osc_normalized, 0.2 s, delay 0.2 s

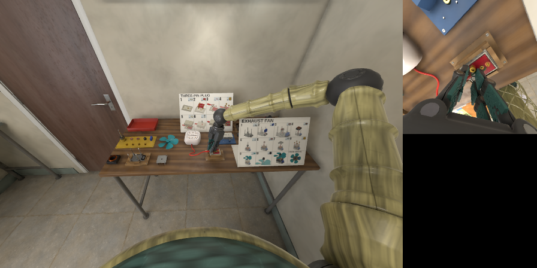R 720 -130 71, -10 18 -98, -85 -52 0, 17. Camera 134 -9 709, 75 -7 -66, -9 -100 0

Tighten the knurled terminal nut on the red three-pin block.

[-0.017, -0.041, 0.005, 0.001, 0.009, 0.639, 0.70]
